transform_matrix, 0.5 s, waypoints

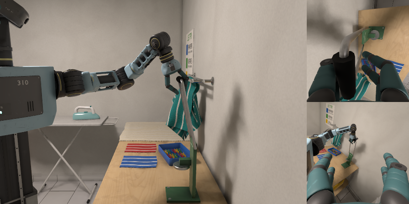R 329 -76 1557, 14 98 -15, 93 -8 35, 112, tips 19 -66 131, 19 66 131, -19 66 131, -19 -66 131. L 369 586 1362, 21 34 -91, -65 -65 -40, 18, tips 19 17 131, 19 -17 131, -19 -18 131, -19 17 131. Camera 998 -209 1473, -70 70 -16, 71 71 0
right matrix: -0.329 0.934 0.136 0.329 0.190 -0.076 0.979 -0.076 0.925 0.348 -0.153 1.557; gripper: 0.112; thumb: 0.019 -0.066 0.131; index: 0.019 0.066 0.131; middle: -0.019 0.066 0.131; ring: -0.019 -0.066 0.131
left matrix: 0.726 -0.653 0.213 0.369 -0.682 -0.645 0.345 0.586 -0.088 -0.396 -0.914 1.362; gripper: 0.018; thumb: 0.019 0.017 0.131; index: 0.019 -0.017 0.131; middle: -0.019 -0.018 0.131; ring: -0.019 0.017 0.131

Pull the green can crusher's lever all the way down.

right matrix: -0.330 0.934 0.137 0.329 0.189 -0.077 0.979 -0.076 0.925 0.349 -0.151 1.558
left matrix: 0.731 -0.680 0.047 0.274 -0.655 -0.682 0.326 0.497 -0.190 -0.269 -0.944 1.296; thumb: 0.019 0.017 0.132; index: 0.019 -0.017 0.132; middle: -0.019 -0.017 0.132; ring: -0.019 0.017 0.132
